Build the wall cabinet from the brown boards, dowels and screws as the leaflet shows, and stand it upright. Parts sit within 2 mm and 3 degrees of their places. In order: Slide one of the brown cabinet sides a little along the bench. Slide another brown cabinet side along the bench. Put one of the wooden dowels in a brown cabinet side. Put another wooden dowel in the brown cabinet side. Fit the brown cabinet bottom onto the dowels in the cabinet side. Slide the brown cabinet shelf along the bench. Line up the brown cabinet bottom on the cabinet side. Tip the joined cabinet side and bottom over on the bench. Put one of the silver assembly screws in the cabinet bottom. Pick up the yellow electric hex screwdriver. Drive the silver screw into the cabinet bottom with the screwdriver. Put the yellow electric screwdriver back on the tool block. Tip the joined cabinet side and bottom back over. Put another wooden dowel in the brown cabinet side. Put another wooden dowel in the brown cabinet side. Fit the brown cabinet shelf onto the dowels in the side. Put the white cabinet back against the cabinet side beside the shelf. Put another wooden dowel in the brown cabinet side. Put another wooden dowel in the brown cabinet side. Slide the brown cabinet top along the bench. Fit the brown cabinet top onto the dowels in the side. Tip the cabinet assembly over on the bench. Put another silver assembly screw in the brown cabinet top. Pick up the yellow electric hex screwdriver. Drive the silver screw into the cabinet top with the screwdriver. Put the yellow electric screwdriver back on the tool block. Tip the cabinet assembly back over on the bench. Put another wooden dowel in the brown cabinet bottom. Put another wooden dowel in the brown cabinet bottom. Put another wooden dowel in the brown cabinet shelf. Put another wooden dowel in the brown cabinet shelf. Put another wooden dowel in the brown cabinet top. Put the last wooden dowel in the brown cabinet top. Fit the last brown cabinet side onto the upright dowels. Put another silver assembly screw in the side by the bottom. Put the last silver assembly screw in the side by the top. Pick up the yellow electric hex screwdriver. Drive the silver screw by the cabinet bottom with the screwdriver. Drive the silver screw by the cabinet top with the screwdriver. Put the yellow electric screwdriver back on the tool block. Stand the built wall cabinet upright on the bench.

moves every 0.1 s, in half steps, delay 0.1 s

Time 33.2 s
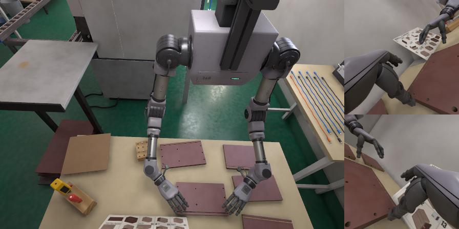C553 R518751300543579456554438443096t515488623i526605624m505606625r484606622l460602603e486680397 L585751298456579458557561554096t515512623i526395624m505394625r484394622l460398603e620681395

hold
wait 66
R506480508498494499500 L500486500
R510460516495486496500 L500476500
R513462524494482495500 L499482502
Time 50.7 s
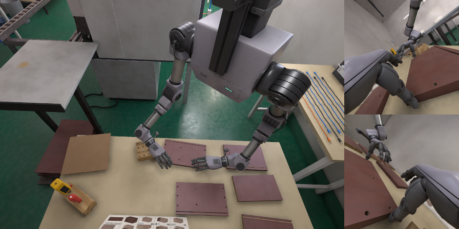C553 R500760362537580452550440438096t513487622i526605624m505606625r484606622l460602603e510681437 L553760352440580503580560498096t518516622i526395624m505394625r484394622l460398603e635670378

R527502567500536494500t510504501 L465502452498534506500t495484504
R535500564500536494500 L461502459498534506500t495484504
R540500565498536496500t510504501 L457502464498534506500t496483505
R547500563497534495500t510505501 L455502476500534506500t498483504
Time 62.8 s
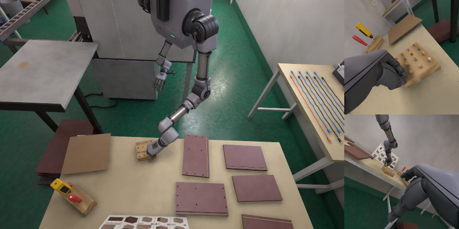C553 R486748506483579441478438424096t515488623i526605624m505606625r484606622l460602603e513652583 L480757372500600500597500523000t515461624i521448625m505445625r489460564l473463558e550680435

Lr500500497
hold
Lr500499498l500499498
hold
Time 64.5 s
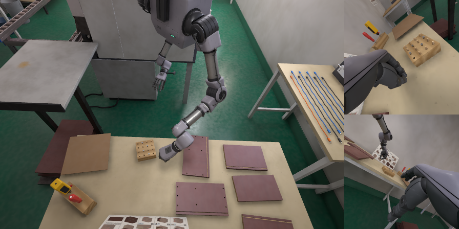C553 R486748506483579441478438424096t515488623i526605624m505606625r484606622l460602603e513652583 L504749359500600500598500520000t515460624i521448625m505446625r488458557l472460552e574669420

L590508452502504501500
L588510451500504500500
L581514456500504500500
L566520464500504500500
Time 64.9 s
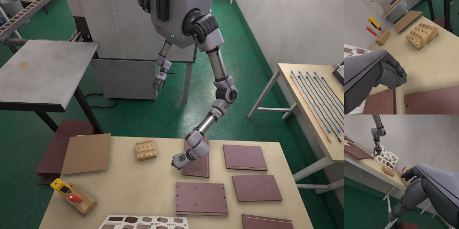C553 R486748506483579441478438424096t515488623i526605624m505606625r484606622l460602603e513652583 L523752349500600500599500517000t515460624i521448625m505446625r488458557l472460552e581661410

L539524478
L514526493
hold
L499506502
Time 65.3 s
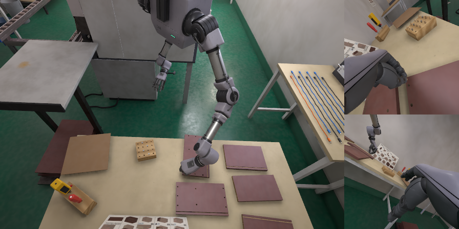C553 R486748506483579441478438424096t515488623i526605624m505606625r484606622l460602603e513652583 L530757345500600500599500515000t515460624i521448625m505446625r488458557l472460552e578662408

hold
hold
L499500502
Lt500492497m500506496r500499499l500499499
L503502500
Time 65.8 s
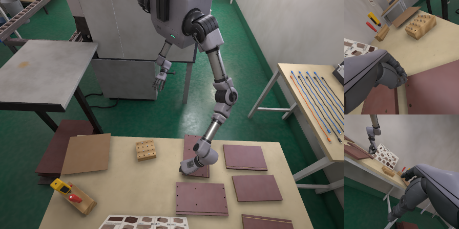C553 R486748506483579441478438424096t515488623i526605624m505606625r484606622l460602603e513652583 L530757345500600500599500516000t515460624i521448625m505446625r488457557l472460552e578662408

L511508493
L517516489
L513516490
L505514497
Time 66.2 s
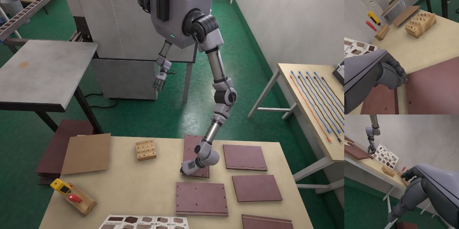C553 R486748506483579441478438424096t515488623i526605624m505606625r484606622l460602603e513652583 L533759343500600500599500516000t515460624i521448625m505446625r488457556l472460551e575662406

L503512500
L500508500
L500504500
hold
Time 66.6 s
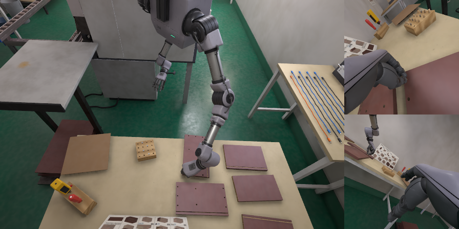C553 R486748506483579441478438424096t515488623i526605624m505606625r484606622l460602603e513652583 L533761343500600500599500516000t515460624i521449625m505446624r488457556l472460551e573662405

hold
L500506500
L500510500t500493498i500502499m500504498
Lt500498500i500501500m500501500
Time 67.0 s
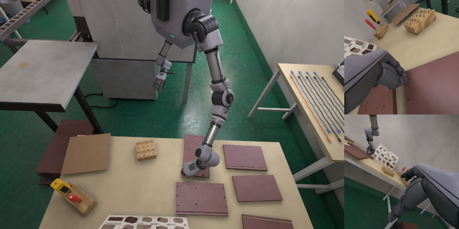C553 R486748506483579441478438424096t515488623i526605624m505606625r484606622l460602603e513652583 L533762343500600500599500515000t515460624i521449625m505446624r488457556l472460551e572663405

Lt500501500i500499500m500499500
L500502500
L500498500i500499500m500499500
Lt500501500i500498500m500499500
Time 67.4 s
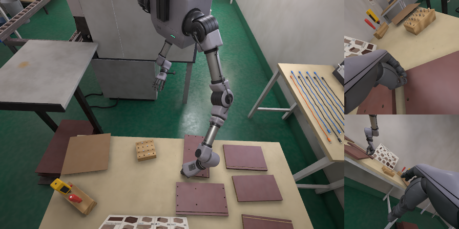C553 R486748506483579441478438424096t515488623i526605624m505606625r484606622l460602603e513652583 L533762343500600500599500515001t515462624i521448625m505444624r488457556l472460551e572663405

L500496500t500503500i500496500m500497500
L500486500t500507500i501490500m500493500r500501503l500501502
L498478499r500503506l501502505
L490480497t500503500m500497501r500503507l501503506
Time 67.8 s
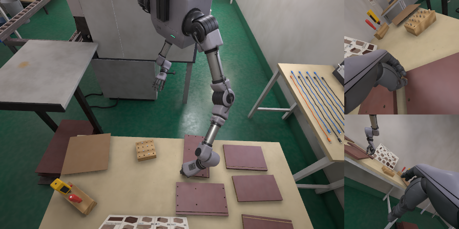C553 R486748506483579441478439424096t515488623i526605624m505606625r484606622l460602603e513652583 L533759343500600500599500516014t515468624i522439625m505438625r488458559l473461553e575662406

L480488493t500501500r500502506l500501505
L478498495l500500504
L484506497r500500502l500500502
L494512500i500501500
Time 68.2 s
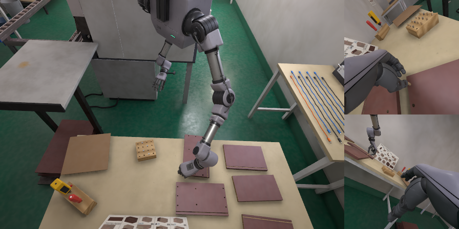C553 R486748506483579441478438424096t515488623i526605624m505606625r484606622l460602603e513652583 L529758342500600500599500516017t515469624i522437625m505438625r489460565l473462559e573663406

L499514504r500500501
L501518508
L499520510
L500522513
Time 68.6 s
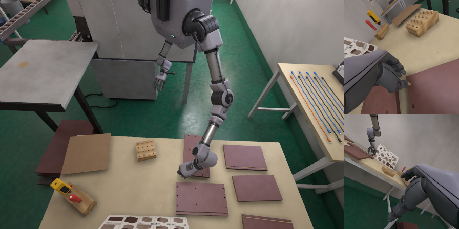C553 R486748506483579441478438424096t515488623i526605624m505606625r484606622l460602603e513652583 L530760342501600500599499515015t515468624i522438625m505438625r489460566l473462559e572663406

L498524514
L500526516
L499524517t501502502l500500501
L499524517t502503502
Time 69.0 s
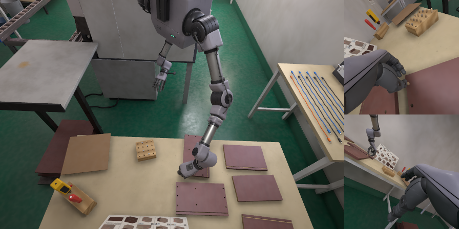C553 R487748506483579441478438424096t515488623i526605624m505606625r484606622l460602603e513652582 L530760342501600499599499515014t514467623i522438625m505438625r489460566l473462559e571664406

hold
Lt502504502
Lt502505502
hold
Lt502505502
L497524516t502506502
L498516512
L496506507t502506503
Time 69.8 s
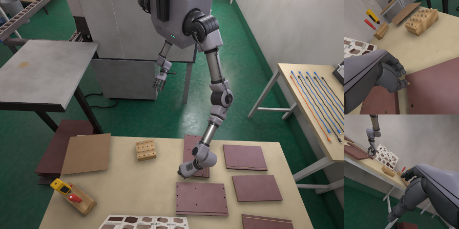C553 R487748506483579441478438424096t515488623i526605624m505606625r484606622l460602603e513652583 L530760342502600499599499515015t515467624i522438625m505438625r489460566l473462560e571664406

L496488502
L494470500t503506502i500499500m500499500
L478458510t501502500
L456460528500498503500t499498498i500499500
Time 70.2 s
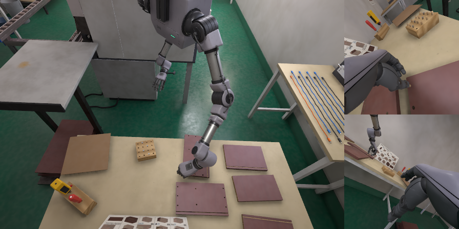C553 R486748507483579441478439424096t515488623i526605624m505606625r484606622l460602603e513652583 L528756342501600500599499516021t517474627i522438625m505437625r489460566l473462560e576662407

L432474550502496501500t498496498
L420486561500496500500
L413490563499496502500
L415490561500496500500
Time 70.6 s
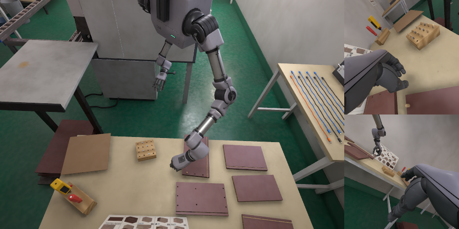C553 R486748506483579441478438424096t515488623i526605624m505606625r484606622l460602603e513651583 L514751353500600500598500518018t515470625i522437625m505437625r489460566l473462560e577667417

L415490561500496500500
L412490562500496500500
L415490561500496500500
L413490563
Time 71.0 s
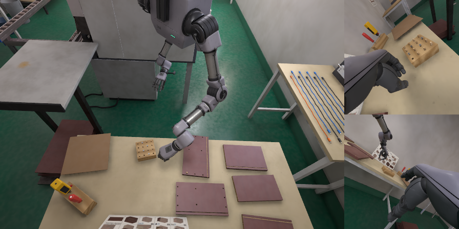C553 R486748506482579441478439424096t515488623i526605624m505606625r484606622l460602603e513651583 L495748367500600500598500521018t515470625i522437625m505437625r489460566l473462560e566676431

L417494561500496500500
L425500555
L452510535
L484522513
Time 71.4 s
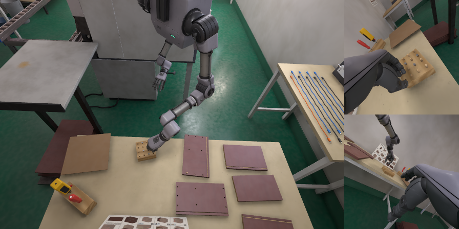C553 R486748507482579441478439424096t515488623i526605624m505606625r484606622l460602603e513651583 L479747379500600500597500523018t515470625i522437625m505437625r489460566l473462560e553680442

L500518500
hold
hold
hold
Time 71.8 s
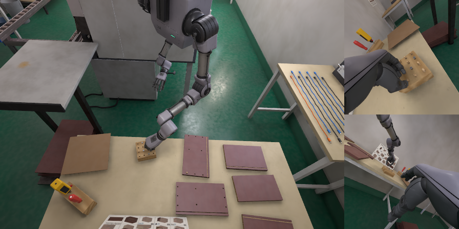C553 R486748506483579441478438424096t515488623i526605624m505606625r484606622l460602603e513652583 L478750380500600500597500523018t515470625i522437625m505437625r489460566l473462560e552680442

hold
hold
L503522500500498500500
L503540500
L502534501
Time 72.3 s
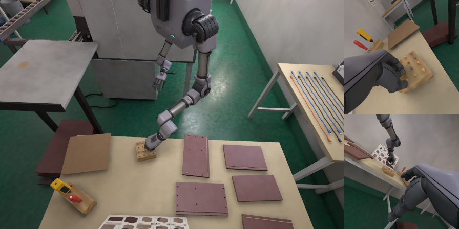C553 R486748506483579441478438424096t515488623i526605624m505606625r484606622l460602603e513652583 L478753379500600500597499524018t515470625i522437625m505437625r489460566l473462560e551681442

L500522500499500502500
L500510500
hold
Lt500498500i500501500m500502500
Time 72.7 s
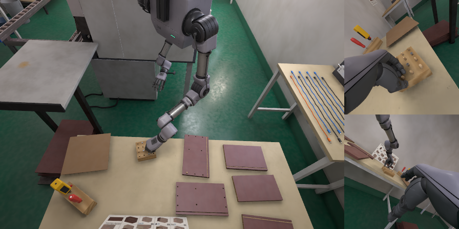C553 R486748506483579441478438424096t515488623i526605624m505606625r484606622l460602603e513652583 L478757379500600500597500524018t515470625i522437625m505437625r489460566l473462560e550681442

Lt500495500i500504500m500505500
Lt500495500m500505500
Lt500495500i500505500m500505500
L502502501t500495500i500505500m500505500
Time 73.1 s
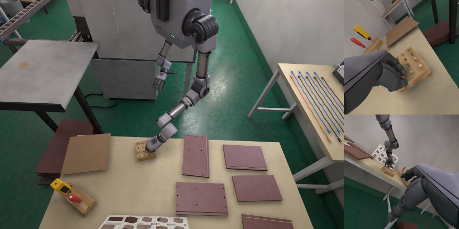C553 R486748506483579441478438424096t515488623i526605624m505606625r484606622l460602603e513652583 L478757379500600500597500524009t515465625i522440625m505442625r489460566l473462560e550681442

Lt500495500i500505500m500505500
Lt500500499i499506500m500505500
Li499506500m500504500
Lt500494499i500502499m500501499l500500499
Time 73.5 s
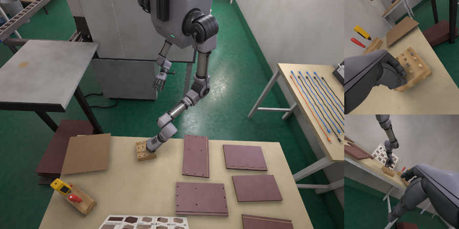C553 R486748506483579441478438424096t515488623i526605624m505606625r484606622l460602603e513652583 L478757379500600500597501524002t515463625i521445626m505447626r489460566l473462560e550681442

Lt501488497i500502498m500502498r500500498l500500498
Lt501487497i500502498m500502498r500500497l500500497
Li500505498m500505498r500500497
Li499506498r500500497l500500498
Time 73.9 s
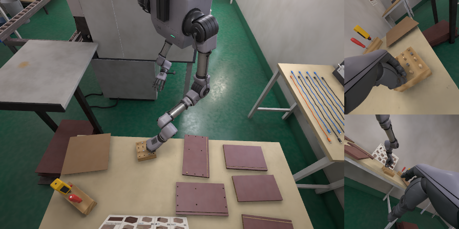C553 R486748506483579441478438424096t515488623i526605624m505606625r484606622l460602603e513652583 L478757380500600500597500524000t515460624i521445625m505448625r489460563l473462557e550681442

Lr500500497l500500498
Lm500503498r500500497l500500498
hold
Lm500502499r500499497l500499498
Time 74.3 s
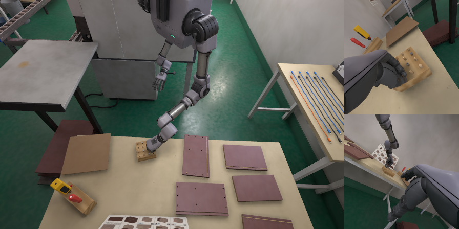C553 R486748506483579441478438424096t515488623i526605624m505606625r484606622l460602603e513652583 L478757379500600500597500524000t515459624i521445625m505450624r489460560l473462555e550681442

hold
hold
L500496500r500499499l500499498
L500486500
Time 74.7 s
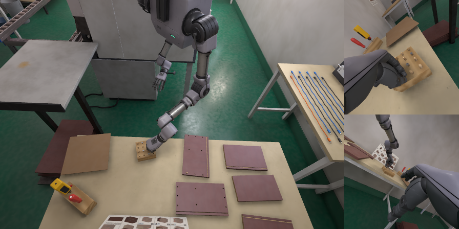C553 R486748506483579441478438424096t515488623i526605624m505606625r484606622l460602603e513652583 L478757380500600500597500524000t515459624i521445626m505450624r488459557l473461553e550681442

L500474500i499508497m500501499r500499499l500499498
L504464498
L523464488500498500500
L547470475
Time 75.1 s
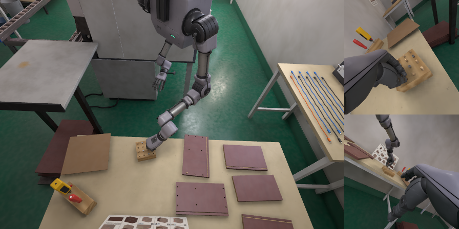C553 R486748506483579441478438424096t515488623i526605624m505606625r484606622l460602603e513652583 L479751379500600500597500524000t515459624i521445626m505449624r488458556l472460551e554680442

L575484464500496500500
L588498457500494500500
L593506455500492500500
L594508453502492501500
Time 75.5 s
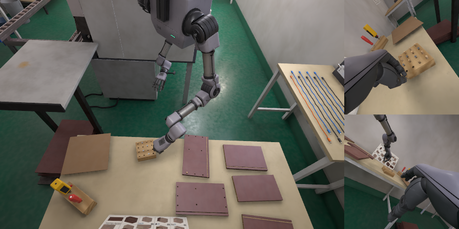C553 R486748506483579441478438424096t515488623i526605624m505606625r484606622l460602603e513652583 L495748371500600499596500528000t515459624i521445626m505449624r488458556l472460551e571675434

L595508455500494500500
L594506453500494500500
L593506455500494500500
L594506453500494500500
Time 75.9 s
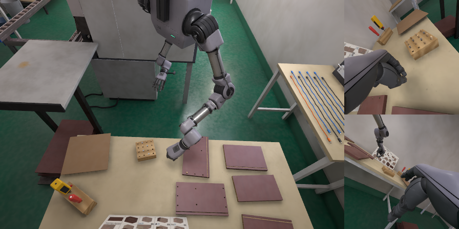C553 R486748506483579441478438424096t515488623i526605624m505606625r484606622l460602603e513652583 L515750361499600500595501533000t515459624i521445626m505449624r488458556l472460551e585665423

L593506455501494498500
L594506453501494498500
L594506453500494500500
L595506455500492500500
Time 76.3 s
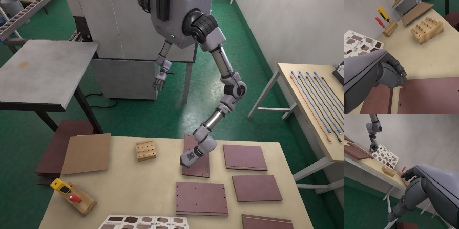C553 R486748506483579441478438424096t515488623i526605624m505606625r484606622l460602603e513652583 L535751351500600500593500537000t515459624i521445626m505449624r488458556l472460551e593655414

L587512458500494500500
L574518465500496500500
L541524479500496500500
L514526493m500501500r500499499
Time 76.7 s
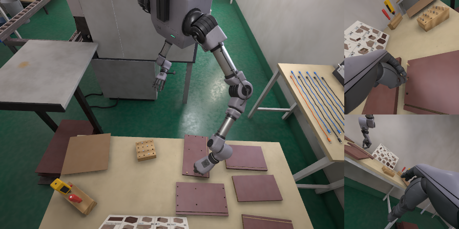C553 R486748506483579441478438424096t515488623i526605624m505606625r484606622l460602603e513652583 L553754342500600500591500541000t515459624i521445626m505449624r488458556l472460551e592652408

L499518502
hold
hold
hold
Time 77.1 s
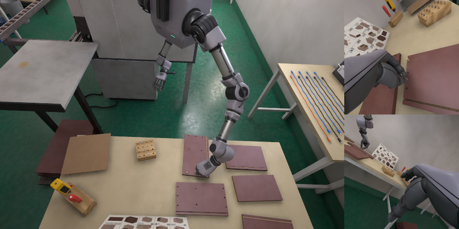C553 R486748506483579441478438424096t515488623i526605624m505606625r484606622l460602603e513652583 L553757342500600500591500541000t515459624i521445626m505449625r488457555l472460551e590654408

hold
L513504497
L525508492
L529510490
